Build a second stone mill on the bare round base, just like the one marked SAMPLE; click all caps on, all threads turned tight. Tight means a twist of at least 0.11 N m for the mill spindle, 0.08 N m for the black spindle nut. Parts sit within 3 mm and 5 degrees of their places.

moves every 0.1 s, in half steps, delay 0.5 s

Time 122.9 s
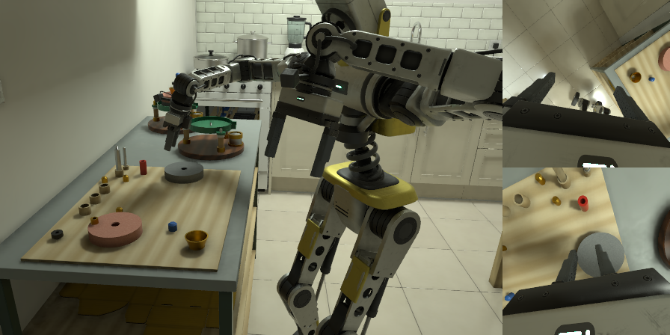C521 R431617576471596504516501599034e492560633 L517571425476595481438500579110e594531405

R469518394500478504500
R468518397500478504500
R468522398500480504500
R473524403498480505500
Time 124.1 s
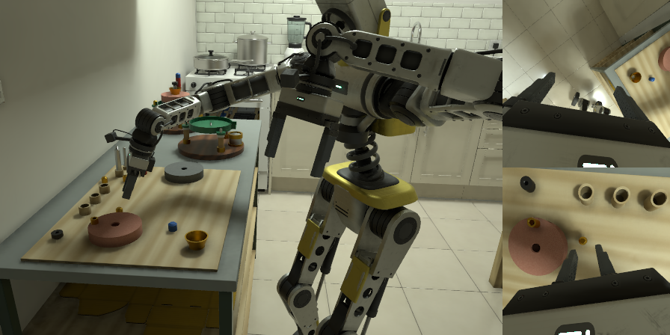C521 R412631515465593490473500596034e469576582 L517571425476595481438500579110e594531405

R487506499
R477514496
R476524494
R481532495
R490534496
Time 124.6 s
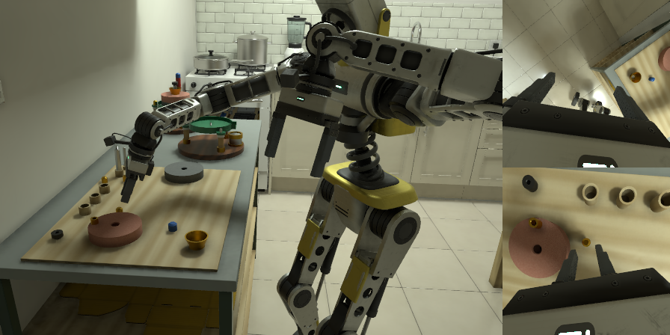C521 R412632513464593490472500596034e470577580 L517571425476595481438500579110e594531405

R496530500
R498522501
R500514500
hold
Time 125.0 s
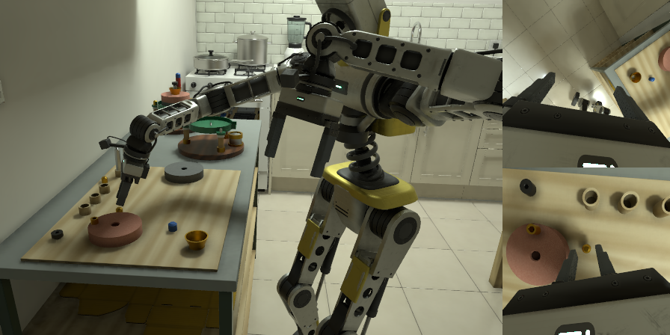C521 R408635513464593490473500596034e470577577 L517571425476595481438500579110e594531405

hold
R500500500500500500466
hold
hold
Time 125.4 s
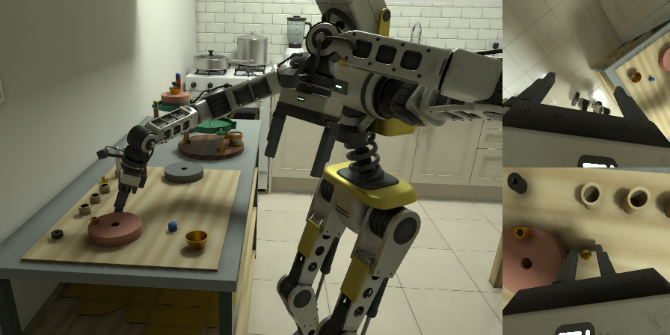C521 R406641512464593489472500596034e471579574 L517571425476595481438500579110e594531405

hold
hold
hold
R501484504
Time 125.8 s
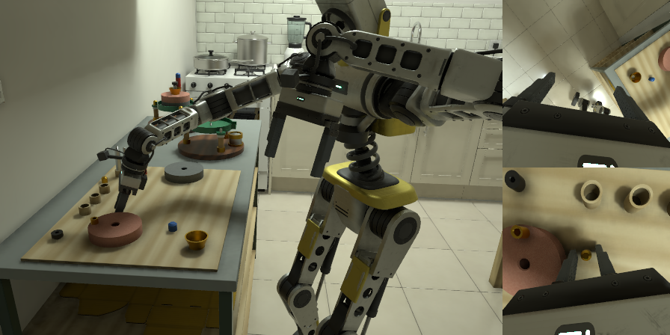C521 R406642512464593490472500596028e471580574 L517571425476595481438500579110e594531405

R502468510
R505458535500502500500
R513456561499504498500
R516458584499504498500
R519464596500506500500
R521472601500506500500
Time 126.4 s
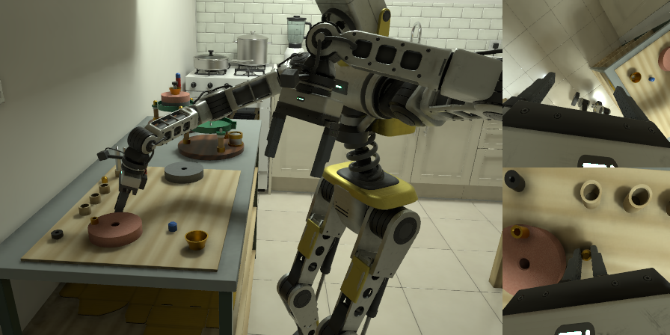C521 R407641513464593490472500596018e470579574 L517571425476595481438500579110e594531405

R522476603501506497500
R522478603501506497500
R522480605500506500500
R522478605500508500500
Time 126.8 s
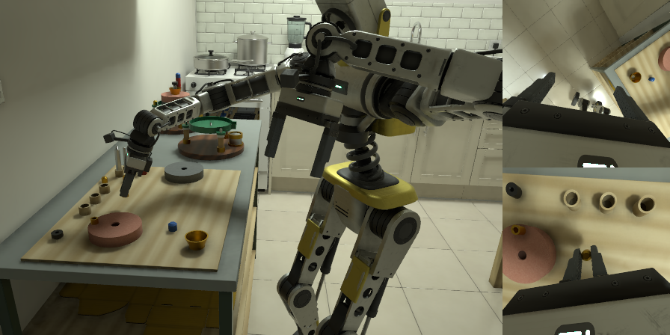C521 R409632525464593490474500597018e470576589 L517571425476595481438500579110e594531405

R522478603499508498500
R521480601499506498500
R520480604502506499500
R520478604502506499500
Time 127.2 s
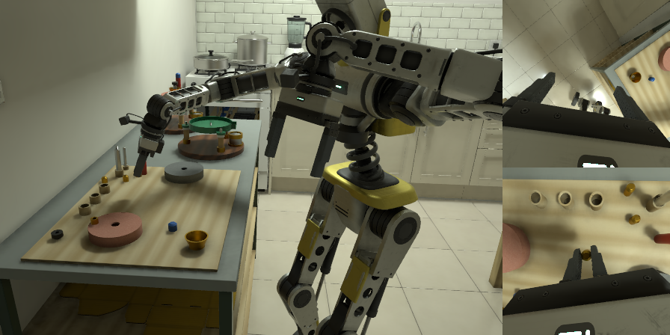C521 R414625549463593492479500598018e478570615 L517571425476595481438500579110e594531405

R521478601500506500500
R521480601500506500500
R522480603500506500500
R522478603500506500500
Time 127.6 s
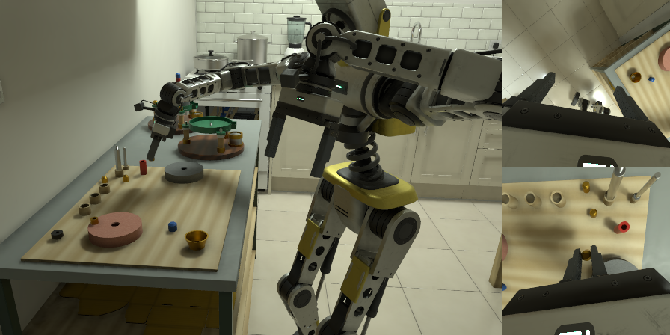C521 R419621569463593493484501599018e486565627 L517571425476595481438500579110e594531405

R522478603499506498500
R520480604499506498500e556462523
R520480604502508499500e555470519
R521478601502508499500
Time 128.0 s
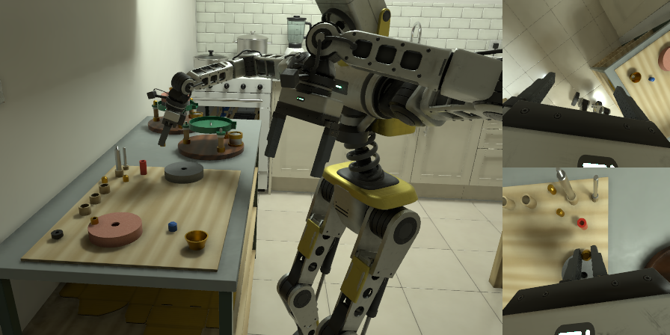C521 R423617592463593496488500599018e499555639 L517571425476595481438500579110e594531405

R521478601500506500500
R522482603500506500500
R522486603500506500500
R521492601500506500500
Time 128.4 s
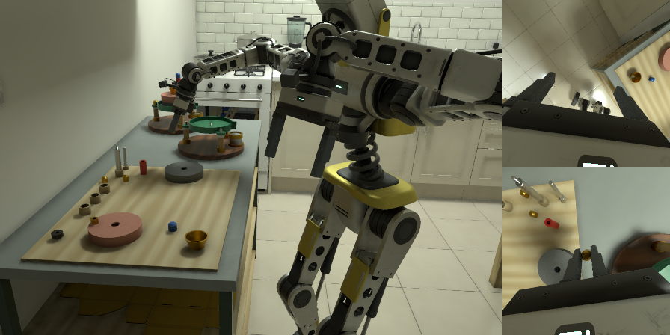C521 R428612615463593497493501600018e512545646 L517571425476595481438500579110e594531405

R519500596500506500500
R514512574502504499500
R510522548503504501500
R504522522
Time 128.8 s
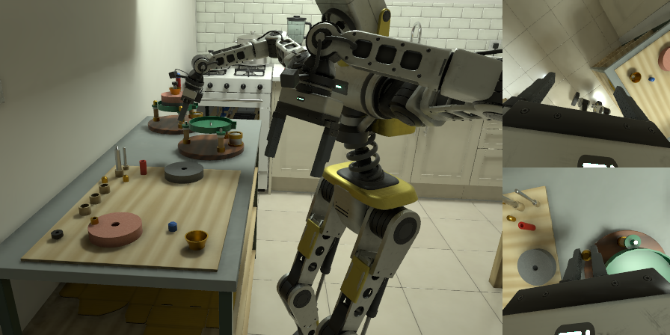C521 R433608637463593499498500600018e523539648 L517571425476595481438500579110e594531405

R502516510
hold
hold
hold
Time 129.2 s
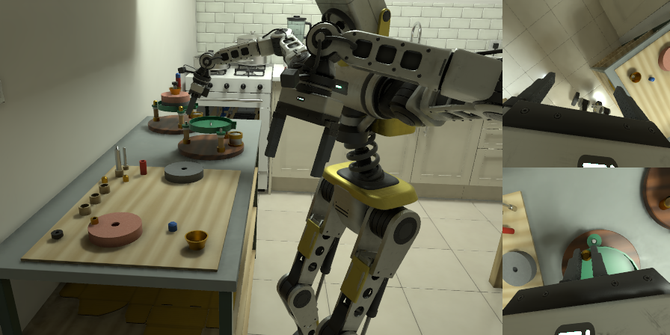C521 R437608657463593500502501600018e527538649 L517571425476595481438500579110e594531405

R484504498499500498500
R467508498
R469516497
R482518498
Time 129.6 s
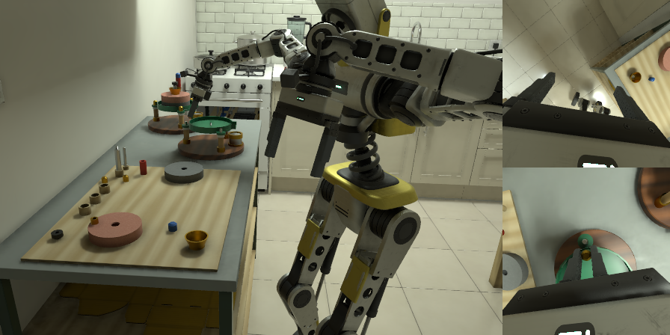C521 R438611660462593501503500600018e526538649 L517571425476595481438500579110e594531405

R492518501
R497518499
R500516500
R500514500
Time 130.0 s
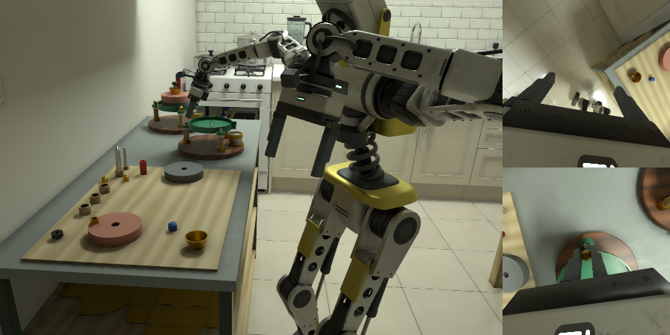C521 R434612660463593501503500600018e523540648 L517571425476595481438500579110e594531405

R500506500498500501500
hold
hold
hold
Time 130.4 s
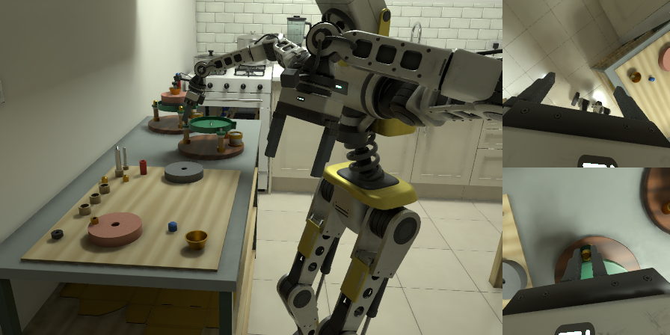C521 R432617660463593501503500600018e519542648 L517571425476595481438500579110e594531405

R500500500500500500511
hold
hold
hold
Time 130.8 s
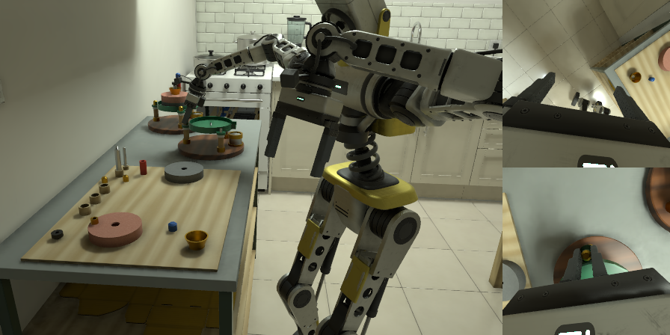C521 R432618660463593500503501600018e519542648 L517571425476595481438500579110e594531405

R499492498
R499478498e508504503
R500474500
R501478502499500498500
R500488500499500498500
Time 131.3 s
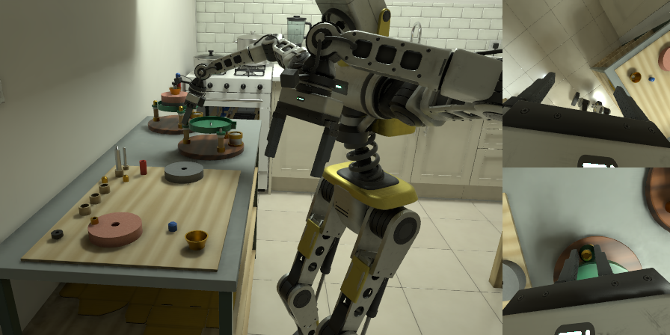C521 R432618660463593501503501600029e519542648 L517571425476595481438500579110e594531405

R496496500
R496502500
hold
hold
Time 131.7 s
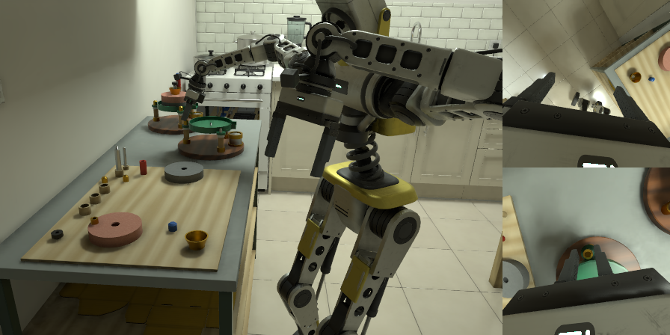C521 R432614659463593500503501600029e520543648 L517571425476595481438500579110e594531405

R500500500500500500471
hold
hold
hold
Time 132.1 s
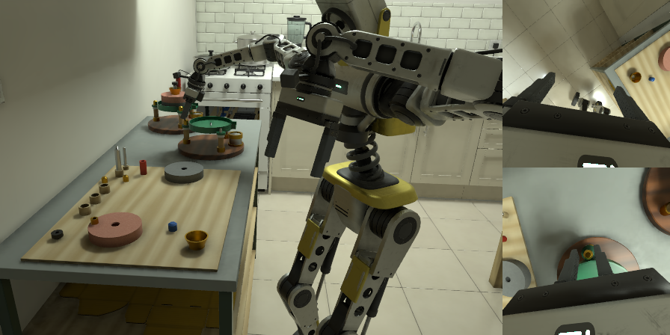C521 R431613660464593500503501600029e520543648 L517571425476595481438500579110e594531405

hold
R500504500
R500506500
R500508500
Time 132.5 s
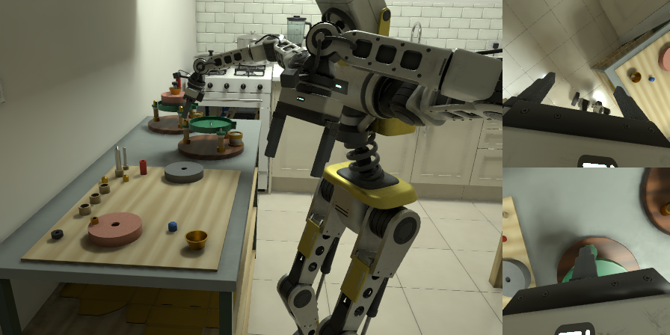C521 R431613660464593500503501600000e520543648 L517571425476595481438500579110e594531405

R500508500
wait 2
R500516500
R500524500
R500530500
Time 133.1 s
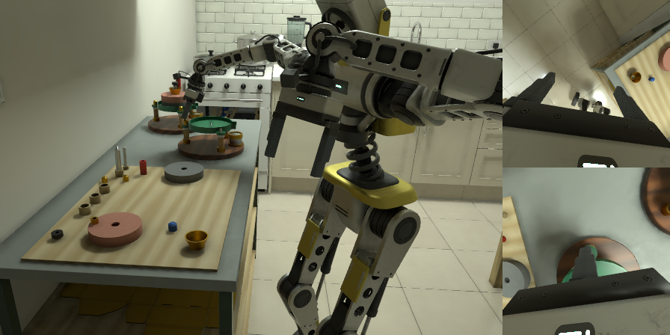C521 R431614660463593500503501600000e520543648 L517571425476595481438500579110e594531405

R500534500
hold
hold
R500526500
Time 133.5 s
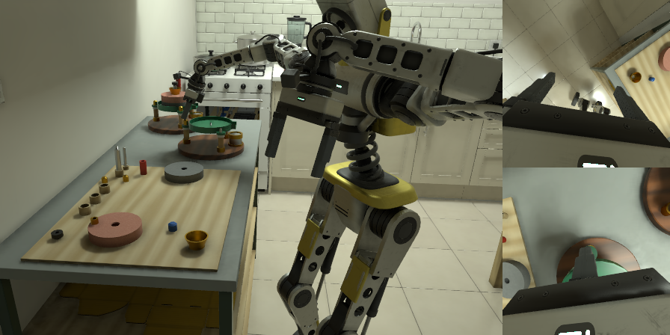C521 R431614660463593500503501600000e520543648 L517571425476595481438500579110e594531405

R500516500
R500512500
R499508498
hold
R500506500
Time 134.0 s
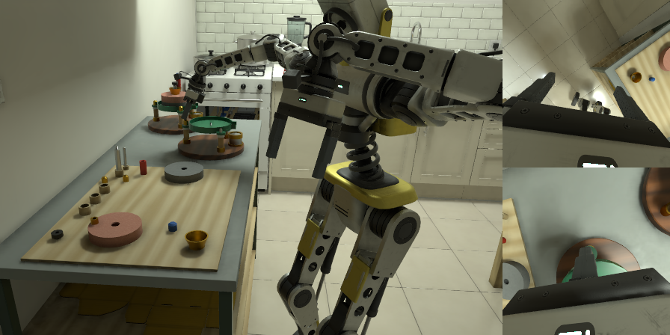C521 R431614660461592501504501600000e520543648 L518571425476595481438500579110e594531405

hold
hold
R499490498
R498472494
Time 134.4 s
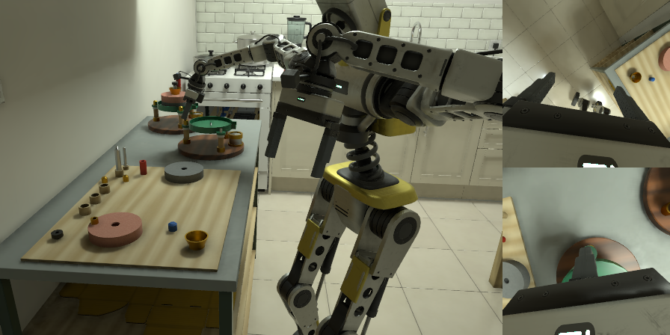C521 R431614660463593500503501600000e520543648 L517571425476595481438500579110e594531405

R488460481
R478460461500498500500
R462468436
R451478414500498500500
R445488405500498500500
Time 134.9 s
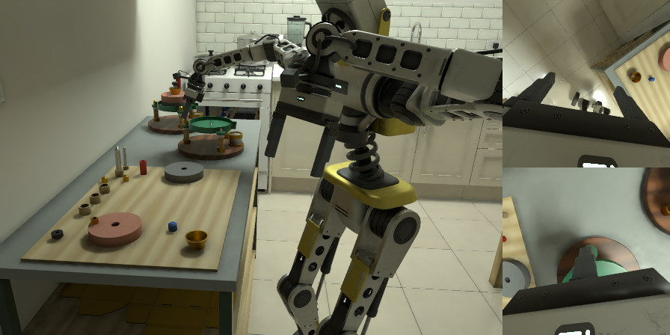C521 R431612659464593500503501600000e520543648 L517571425476595481438500579110e594531405

R445494404500498500500
R445500405500498500500
R449504410501496502500
R458508426
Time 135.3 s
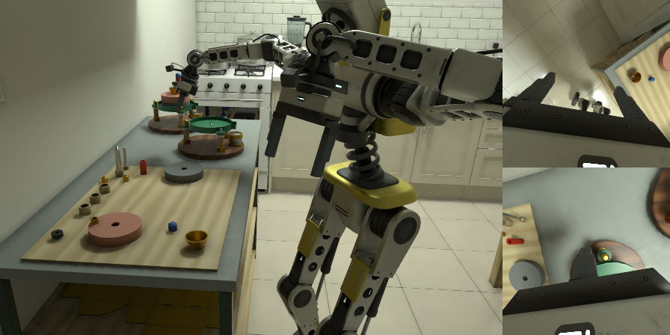C521 R423604646464593500502501600000e515544647 L517571425476595481438500579110e594531405

R470512445
R481514469
R492512486
hold
